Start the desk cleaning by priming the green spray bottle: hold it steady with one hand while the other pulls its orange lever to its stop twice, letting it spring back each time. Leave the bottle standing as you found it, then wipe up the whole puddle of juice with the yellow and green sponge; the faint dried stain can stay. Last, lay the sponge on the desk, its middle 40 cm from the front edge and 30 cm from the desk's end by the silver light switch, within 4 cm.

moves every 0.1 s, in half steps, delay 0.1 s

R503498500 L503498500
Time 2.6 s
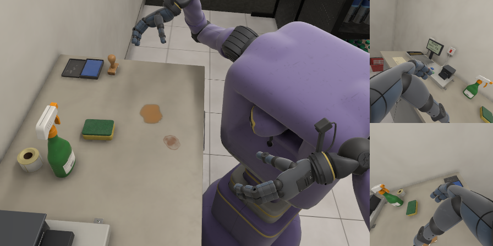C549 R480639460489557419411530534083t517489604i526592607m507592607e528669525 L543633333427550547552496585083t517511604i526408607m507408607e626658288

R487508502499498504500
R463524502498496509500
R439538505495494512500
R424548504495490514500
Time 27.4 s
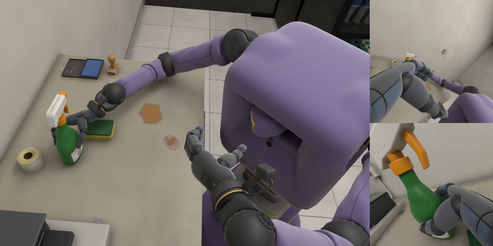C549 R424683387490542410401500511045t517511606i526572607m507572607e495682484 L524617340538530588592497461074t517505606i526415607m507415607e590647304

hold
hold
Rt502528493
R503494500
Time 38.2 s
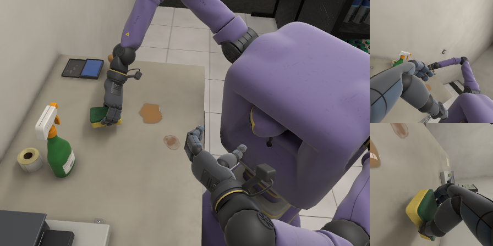C549 R448683415447583484529500404049t517507606i526572607m507572607e497597489 L524618340538530588592497461074t517505606i526415607m507415607e590647304

R533502535501464499500
R532502534501462499500
R533502532500462500500
R532502534500464500500e503504508
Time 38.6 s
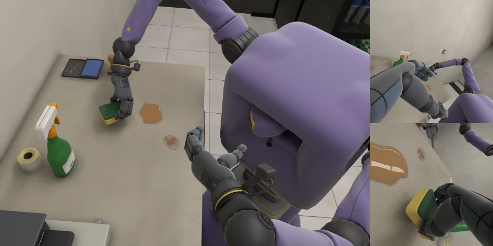C549 R455684422454583470554500416049t517507606i526572607m507572607e499599495 L524618340538530588592497461074t517505606i526415607m507415607e590647304

R532502534501464499500
R531502531501464499500
R531502531500466500500
R529504528500468500500
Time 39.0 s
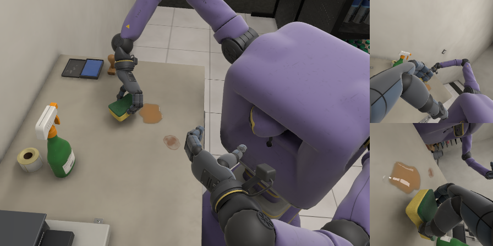C549 R462685429463583458575500434049t517507606i526572607m507572607e501599498 L524618340538530588592497461074t517505606i526415607m507415607e590647304

R524508524500472500500
R519516517501480499500
R513526509501488499500
R507530504500494500500
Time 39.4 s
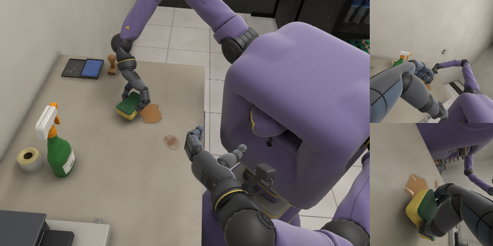C549 R466688433472583452586500449049t517507606i526572607m507572607e501601499 L524617340538530588592497461074t517505606i526415607m507415607e590647304

R504530501
R504522501
hold
hold
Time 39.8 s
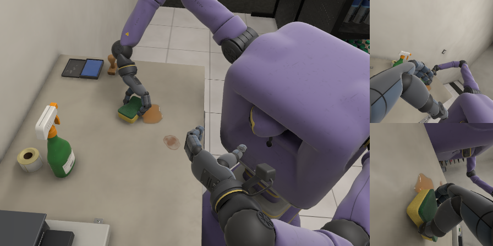C549 R467694434472583452587500450049t516507606i526572607m507572607e498606500 L524617340538530588592497461074t517505606i526415607m507415607e590647304

hold
R519500490t501505500
R537500479
R547498475
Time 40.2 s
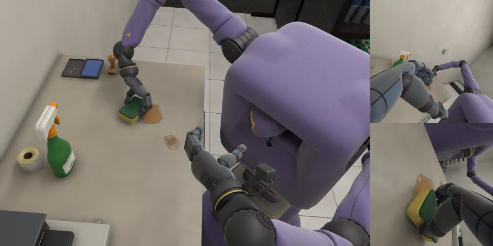C549 R469694432472583452587500450049t516507606i526571607m507571607e498606500 L524618340538530588592497461074t517505606i526415607m507415607e590647304

R550498475
R550500475t501505500
R548500473
R548500473i500499500
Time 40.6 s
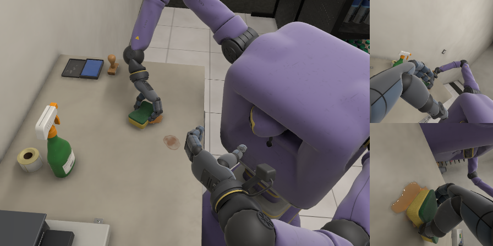C549 R478694427472583452587500450049t516506605i526570607m507570607e499604499 L524618340538530588592497461074t517505606i526415607m507415607e589647304

R547500475t501505500
R550500477
R550500483
R546498503
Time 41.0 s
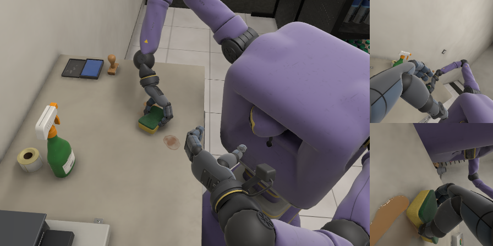C549 R487694422472583452587500450049t516506605i526570607m507570607e499603499 L524618340538530588592497461074t517505606i526415607m507415607e589647304

R538498526t501505500
R533498541
R529498545
R519498544t501505500
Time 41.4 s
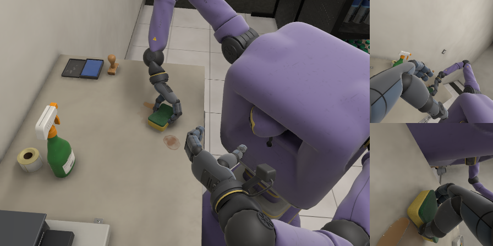C549 R494694427472583452587500450050t516506605i526571607m507571607e503601502 L524617340538530588592497461074t517505606i526415607m507415607e589647304

R505498545
R487500539t501506500
R468500533
R458498529
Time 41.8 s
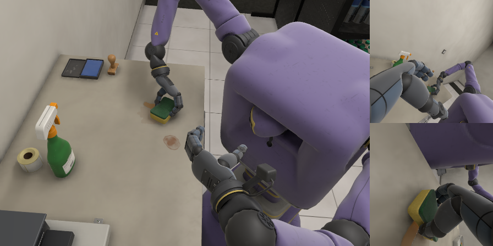C549 R494694436473583452587500450050t516507605i526572607m507572607e508599506 L524617340538530588592497461074t517505606i526415607m507415607e589647304

R456498528e491502495
R458500526
R458498526
R458498526t501504500
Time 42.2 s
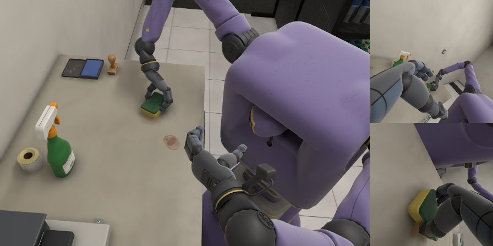C549 R484694441473583452587500450049t516508605i526572607m507572607e508600506 L524617340538530588592497461074t517505606i526415607m507415607e590647304

R459500528
R463500523
R469498520
R481498512
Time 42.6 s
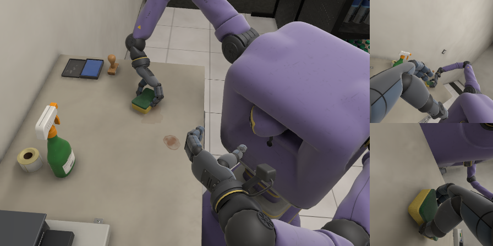C549 R476694446473583452587500450049t516508605i526572607m507572607e506602506 L524618340538530588592497461074t517505606i526415607m507415607e590647304

hold
hold
hold
R501474501
